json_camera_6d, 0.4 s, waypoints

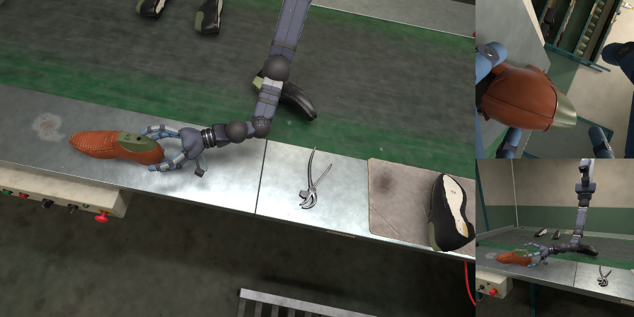R -247 -20 819, -97 24 -2, -17 -73 -66, 128, tips 0 -72 147, 71 0 147, 0 72 147, -71 0 147. Base. Camera 1551, 9 -44 -89
{"arm": {"position": [-0.247, -0.020, 0.819], "rotation": [0.172, 0.640, -0.749, -0.171, -0.730, -0.662], "gripper": 0.128, "thumb": [0.000, -0.072, 0.147], "index": [0.071, 0.000, 0.147], "middle": [0.000, 0.072, 0.147], "ring": [-0.071, 0.000, 0.147]}, "base": [0.000, 0.000, 0.000]}

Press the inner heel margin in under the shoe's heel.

{"arm": {"position": [-0.278, -0.022, 0.834], "rotation": [0.212, 0.563, -0.799, -0.149, -0.790, -0.595], "gripper": 0.127, "thumb": [0.000, -0.072, 0.147], "index": [0.071, 0.000, 0.147], "middle": [0.000, 0.072, 0.147], "ring": [-0.071, 0.000, 0.147]}, "base": [0.000, 0.000, 0.000]}
